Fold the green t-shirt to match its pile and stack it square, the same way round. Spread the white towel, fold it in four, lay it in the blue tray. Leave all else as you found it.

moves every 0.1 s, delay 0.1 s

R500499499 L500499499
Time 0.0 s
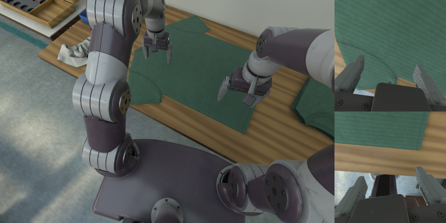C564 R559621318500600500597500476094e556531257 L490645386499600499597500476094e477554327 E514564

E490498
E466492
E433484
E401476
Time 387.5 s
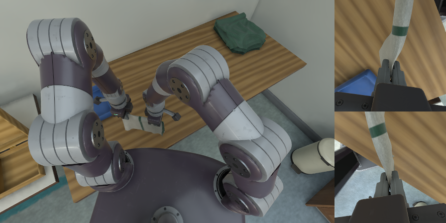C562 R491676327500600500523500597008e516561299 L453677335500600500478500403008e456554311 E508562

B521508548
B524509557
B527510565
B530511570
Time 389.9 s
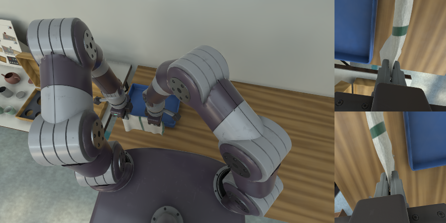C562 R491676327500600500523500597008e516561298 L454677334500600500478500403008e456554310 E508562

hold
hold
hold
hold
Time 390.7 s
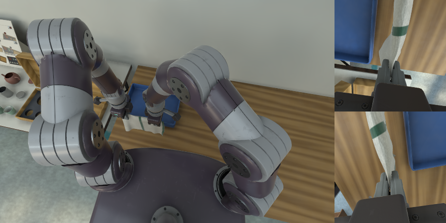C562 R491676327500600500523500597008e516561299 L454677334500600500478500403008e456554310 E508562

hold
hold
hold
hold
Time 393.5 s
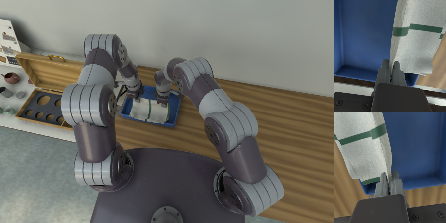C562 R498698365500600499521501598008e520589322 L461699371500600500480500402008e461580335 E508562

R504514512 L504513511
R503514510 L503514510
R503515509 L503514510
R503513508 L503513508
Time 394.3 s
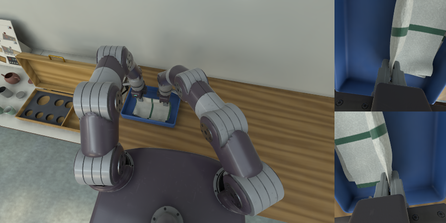C562 R500711373500600499521500598008e521606327 L462711380500600500480500402008e462595341 E508562

R501506502 L501506502
R501505500 L501504501
R500503500 L501502500
R501501500 L501501499
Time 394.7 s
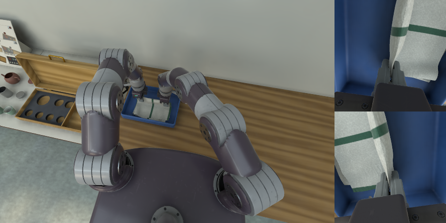C562 R500713374500600500521500598008e521608327 L463713381500600500480500402008e462598342 E508562

hold
hold
hold
R500499499500500500510 L501499499500500500505
R501499500500500500518 L501499500500500500518
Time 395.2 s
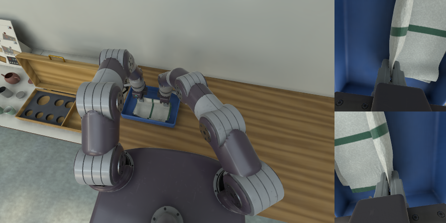C562 R501713374500600500521500598008e521609327 L463714381500600500480500402008e462598342 E508562

R501500501 L501500501
R502500501500500500505 L501499502500500500523
R502500502 L501499503
R502499504500500500505 L502499504500500500528
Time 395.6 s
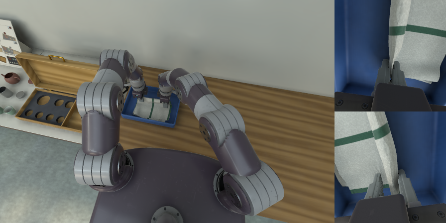C562 R501714375500600500521500598031e521610328 L463714382500600500480500402008e462599342 E508562

R502499506 L503499505
R502499507501500500504 L503499507501500500504
R503499507 L502499508
R503498507 L502498507
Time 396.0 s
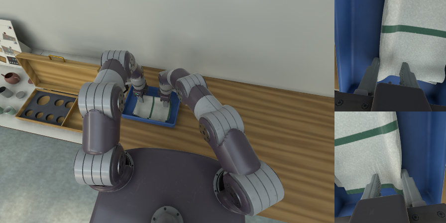C562 R501714378500600500520500598040e522612328 L463714384500600500480500402040e463600343 E508562

R503497506 L503496506
R502495506 L503494506
R502492505 L502491505
R502488503 L501488503
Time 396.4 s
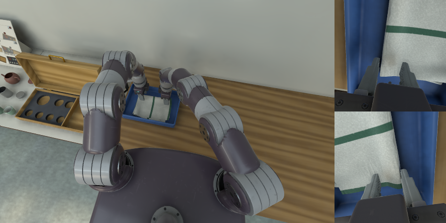C562 R502712381500600500521500598040e523614329 L464713388500600500480500402040e463601343 E508562

R501484501 L501484501
R501481498 L501481499
R501476496 L501476497
R502473495 L500472497
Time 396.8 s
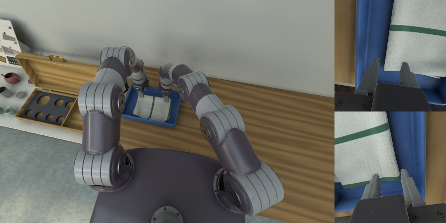C562 R502707382500600500521500598040e523609329 L464707389500600501480501402040e463597343 E508562

R502472495 L500471497
R502474496 L500473497
R501480496 L501480498
R501486497 L501486499
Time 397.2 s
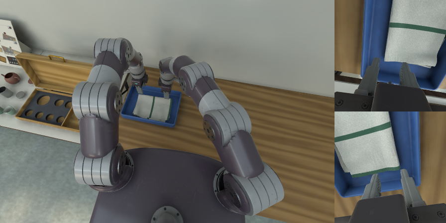C562 R503695381500600501521499598040e524598328 L464695388500600501480501402040e463587340 E508562

R501493498 L501493498
hold
L500499499
hold
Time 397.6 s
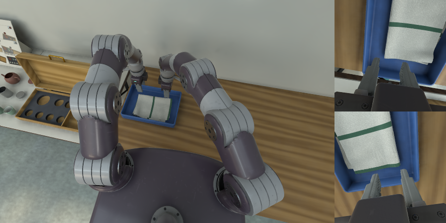C562 R503692380500600500521500598040e524595327 L464692388500600501480501402040e463584339 E508562

hold
hold
R503495496500502500505 L501495497500499500505
R505491494500505500510 L501490494500498500510
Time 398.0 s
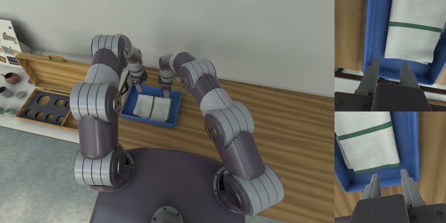C562 R503692380500600500521500598041e524595327 L464692388500600500480500402040e463584339 E508562

R507485490500506501500 L500485491500498500500
R509481486500506501505 L500481488500498501505
R512477483500506500500 L500478485500497501500
R514476481500506499505 L500476484499497500505
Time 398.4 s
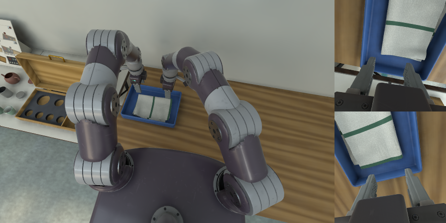C562 R506685376499600500529500596055e526587325 L464685384500600501483501401055e463578336 E508562

R515478481500506500500 L499478483499498500500
R516482480499507500505 L499482482500497500504
R519485478499509500500 L499485481500494500500
R522487475499510500504 L499487479499492500504
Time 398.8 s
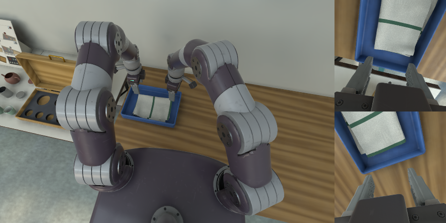C562 R512677368500600501539500592064e530574320 L463677377500600501488501401064e462569330 E508562

R528488471499511500500 L499489475499491500500
R533488468500512499504 L499489472500490500504
R535489465500511499500 L499489470500490500500
R537490463499511500504 L498489468499491500505
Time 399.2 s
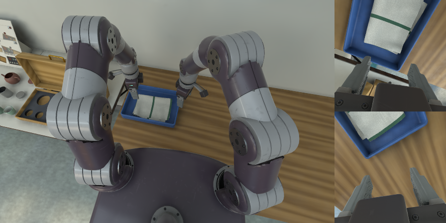C562 R525672355500600501554499584072e536563313 L463672366500600501503501400072e462561323 E508562

R537491464499512500500 L498490469499491500500
R536491467499512500504 L499492471500491500504
R532492470499511499500 L499493474500491500500
R527494474499511499504 L498494478499490500504
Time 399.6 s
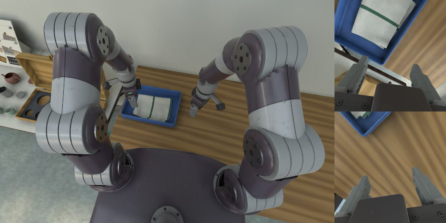C562 R540668341499600501568500573080e545554304 L462668353500600501517501401081e461554315 E508562

R519496481499511499500 L499495484499490500500
R513497489500511499500 L499497490499491500500
R507499494500507500500 L499499495
L500499498
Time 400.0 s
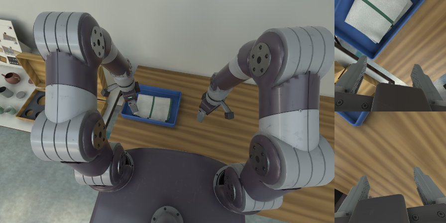C562 R548667334500600501579500562084e550550299 L461667348500600500530500405085e461551310 E508562

L500499499500500500500
L500499499
hold
hold
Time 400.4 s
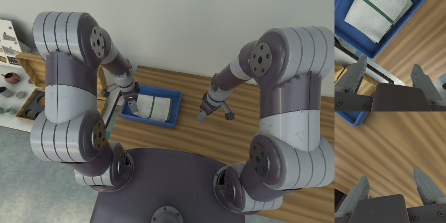C562 R548667334499600500579500561084e550550299 L461667348500600500530500405085e461551310 E508562

R500499499
hold
hold
hold
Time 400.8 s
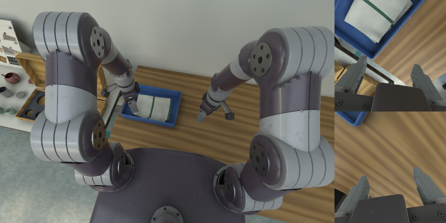C562 R548667334499600500579500561084e550550299 L461667348500600500530500405085e461551310 E508562

hold
hold
hold
hold
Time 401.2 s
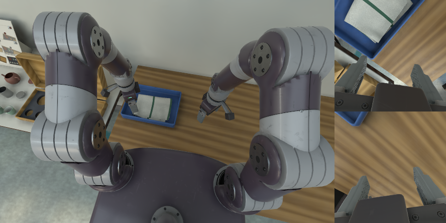C562 R548667334499600500579500561084e550550299 L461667348500600500530500405085e461551310 E508562

done
